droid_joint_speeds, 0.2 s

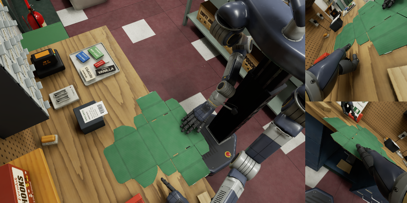R joints 0 -44 -43 117 -57 -43 47, 253 -4 855, 17 10 -98, 98 8 17, 28, tips 55 104 74, 26 141 100, 4 153 102, -17 145 97, -40 121 88. L joints 17 45 1 52 39 -100 -90, 559 240 888, 0 -4 -100, -21 98 -4, 0, tips 33 -78 95, 27 -145 95, 5 -40 64, -10 -38 59, -22 -38 54. Torso joints 641. Base. Camera 716 221 1899, -27 -39 -88, -87 50 5

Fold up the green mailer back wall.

[0.00, 0.02, 0.07, -0.13, -0.03, 0.12, 0.09, 0.71, 0.000, 0.000, 0.000, 0.000, 0.000, 0.000, 0.000, 0.000, 0.000, 0.000, 0.000, 0.000, 0.000, 0.000, 0.000, 0.07, 0.36, -0.07, -0.66, 0.07, -0.02, -0.57, 1.00, 0.000, 0.000, 0.000, 0.000, 0.000, 0.000, 0.000, 0.000, 0.000, 0.000, 0.000, 0.000, 0.000, 0.000, 0.000, 0.000, 0.000, 0.000, 0.00]
